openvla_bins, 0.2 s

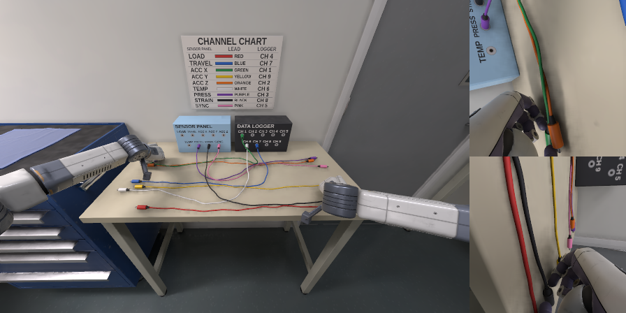R 370 152 551, 74 51 45, -12 -55 83, 11, tips 17 28 106, 17 66 108, 6 44 74, -10 41 66, -21 40 59. L -395 26 732, -65 33 68, -65 23 -73, 11, tips 17 -29 107, 18 -66 108, 6 -43 74, -10 -41 66, -22 -39 59. Base. Head 0 34. Camera 434, 0 -83 -55

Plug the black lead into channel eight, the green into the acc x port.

128 128 128 128 128 128 31 128 128 128 128 128 128 128 128 128 128 128 128 128 128 128 125 128 129 136 126 119 29 128 128 127 128 128 128 128 128 128 128 128 128 128 128 128 128 128 128 128 128
